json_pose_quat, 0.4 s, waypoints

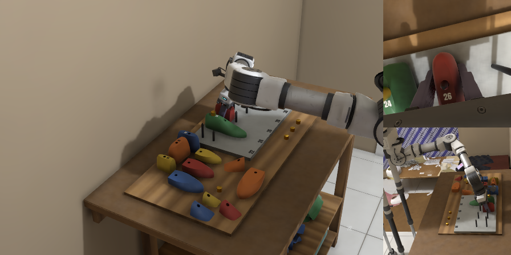R 811 -277 42, 31 -2 -95, -6 -100 0, 35. Base. Camera 199 1065 928, 41 -74 -54, -89 -46 -4
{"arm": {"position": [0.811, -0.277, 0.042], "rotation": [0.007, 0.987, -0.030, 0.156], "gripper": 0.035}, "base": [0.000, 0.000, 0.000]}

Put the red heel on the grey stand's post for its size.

{"arm": {"position": [0.811, -0.277, 0.041], "rotation": [0.007, 0.987, -0.029, 0.156], "gripper": 0.048}}
